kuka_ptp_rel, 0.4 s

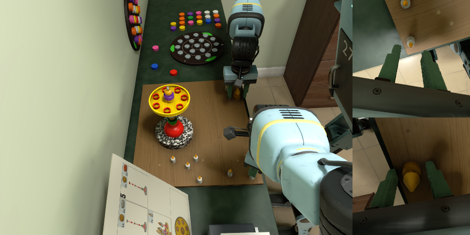R joints 90 48 -103 125 -114 76 -9, 343 -192 848, 0 0 -100, 100 0 0, 44. L joints 120 32 -127 127 80 -59 -116, 339 142 897, 0 -1 -100, -50 -86 1, 32. Torso joints 477. Base. Camera 498 485 1535, 8 -64 -77, -100 -3 -8

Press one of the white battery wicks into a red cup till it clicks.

R: PTP_REL {A1 -0.13, A2 -0.08, A3 -0.07, A4 -0.17, A5 -0.14, A6 -0.12, A7 -0.03}
